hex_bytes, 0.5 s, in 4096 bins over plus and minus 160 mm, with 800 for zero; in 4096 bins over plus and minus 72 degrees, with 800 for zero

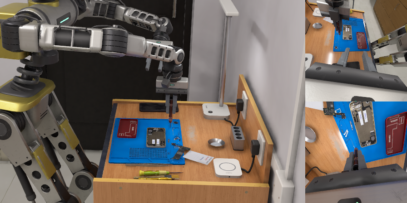R 86 734 1694, 0 100 0, -100 0 8, 11. L 22 641 1889, -19 60 -78, -97 0 24, 40. Base. Camera 825, 1 38 92, 100 -3 0

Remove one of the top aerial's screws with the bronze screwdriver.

B2F9487E77F67FE859FFF800800800800800800A3D800800800
